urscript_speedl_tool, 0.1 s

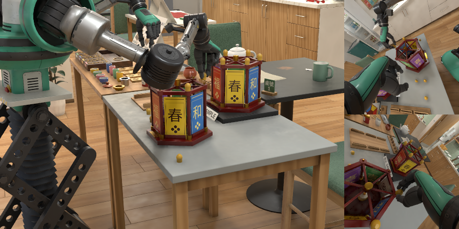R 96 403 1647, 0 100 0, 41 0 91, 13, tips 15 32 124, 24 59 126, 6 61 126, -10 42 56, -22 42 51. L -108 331 1854, -1 100 0, -65 0 76, 20, tips 15 -23 124, 15 -71 126, 6 -44 74, -10 -41 66, -22 -39 60. Base. Camera 1398, -1 32 95, 100 3 0

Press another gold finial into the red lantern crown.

speedl(in_tool([-0.010, -0.004, 0.020, 0.00, 0.00, 0.00]), a=5) # right
rq_move(254) # right
set_thumb([0.000, 0.000, 0.000]) # right
set_index([0.000, 0.000, 0.000]) # right
set_middle([0.000, 0.000, 0.000]) # right
set_ring([0.000, 0.000, 0.000]) # right
set_little([0.000, 0.000, 0.000]) # right
speedl(in_tool([0.000, 0.000, 0.000, 0.00, 0.00, 0.00]), a=5) # left
rq_move(202) # left
set_thumb([0.000, 0.000, 0.000]) # left
set_index([0.000, 0.000, 0.000]) # left
set_middle([0.000, 0.000, 0.000]) # left
set_ring([0.000, 0.000, 0.000]) # left
set_little([0.000, 0.000, 0.000]) # left
set_base([0.000, 0.000, 0.00])
